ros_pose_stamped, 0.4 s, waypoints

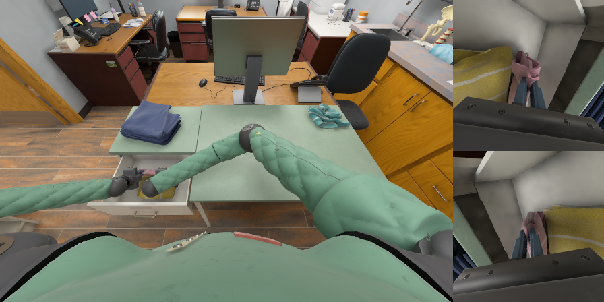R 542 345 706, 71 1 -71, -71 0 -71, 8. L 542 506 706, 70 0 -71, 71 0 70, 8. Base. Head 0 54. Camera 133 9 1510, 58 -1 -82, 0 -100 1
right_pose: {position: {x: 0.5420, y: 0.3455, z: 0.7055}, orientation: {x: -0.655, y: 0.652, z: -0.267, w: 0.274}}
right_gripper: {position: 0.0080}
left_pose: {position: {x: 0.5420, y: 0.5062, z: 0.7063}, orientation: {x: 0.654, y: 0.655, z: 0.268, w: 0.269}}
left_gripper: {position: 0.0084}
base: {forward: 0.0000, left: 0.0000, turn_left: 0.000}
head: {pan: -0.002, tilt: 0.949}

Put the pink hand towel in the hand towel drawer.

right_pose: {position: {x: 0.5055, y: 0.3450, z: 0.6870}, orientation: {x: -0.672, y: 0.670, z: -0.220, w: 0.226}}
right_gripper: {position: 0.0042}
left_pose: {position: {x: 0.5064, y: 0.5060, z: 0.6878}, orientation: {x: 0.672, y: 0.671, z: 0.222, w: 0.221}}
left_gripper: {position: 0.0044}
